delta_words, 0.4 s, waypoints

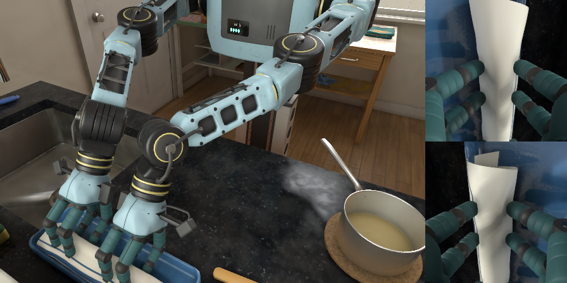R -243 447 316, -26 84 -47, 41 54 74, 25, tips 19 -24 131, 19 17 130, -19 18 130, -19 -25 131. L -135 446 256, -26 84 -47, -41 -54 -73, 26, tips 19 24 130, 19 -19 129, -19 -19 130, -19 24 131. Base. Camera 485, 0 58 81, 100 -1 0

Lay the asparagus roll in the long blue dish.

R down 7 near 2 tipaway 1 close 14t500509498i500492498m500493498r500515497 L left 1 down 7 near 2 tipaway 0 close 12t500493498i500504499m500503499r500491498 B500500500
